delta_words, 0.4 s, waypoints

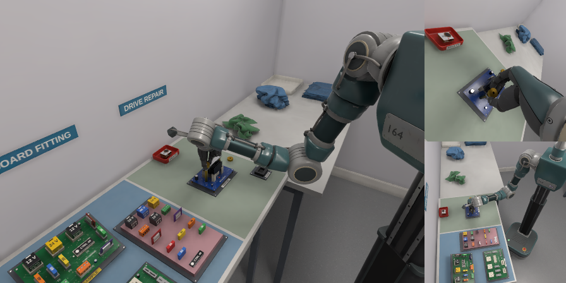R -17 578 771, 0 100 1, 26 -1 97, 19, tips 14 29 124, 23 63 125, 6 63 125, -10 43 56, -22 42 51. Base. Camera 681, 0 53 85, 100 -1 0

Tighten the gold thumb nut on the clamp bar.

R away 1 ccw 31 open 6t499497499i500503500m500503500r500499500l501500500 B500500500
